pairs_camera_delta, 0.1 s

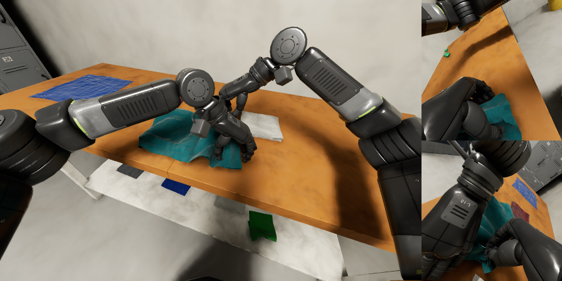R 59 -68 454, -4 72 69, -98 -14 10, 0, tips 16 41 125, 19 55 126, 4 50 126, -13 47 122, -27 49 110. L 62 47 417, -4 73 69, -100 -3 -3, 60, tips 15 -9 124, 21 -84 126, 4 -85 126, -13 -85 121, -27 -87 109. Head -10 30. Camera 1213, 4 -73 -69

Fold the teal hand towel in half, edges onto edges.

R: position x=+0 y=-1 z=-2 rotation rx=-0.1 ry=+0.4 rz=+0.4 thumb thumb_x=+4 thumb_y=+34 thumb_z=-18 index index_x=+0 index_y=-20 index_z=-9 middle middle_x=+0 middle_y=-9 middle_z=-5 ring ring_x=+0 ring_y=+1 ring_z=+0 little little_x=+0 little_y=+0 little_z=+0 | L: position x=+0 y=+1 z=+1 rotation rx=-0.1 ry=+0.1 rz=-0.1 grip=-1 thumb thumb_x=+1 thumb_y=-1 thumb_z=+0 index index_x=+0 index_y=+0 index_z=+0 middle middle_x=+0 middle_y=-1 middle_z=+0 ring ring_x=+0 ring_y=+0 ring_z=+0 little little_x=+0 little_y=+0 little_z=+0 | head pan=-0.1 tilt=+0.0
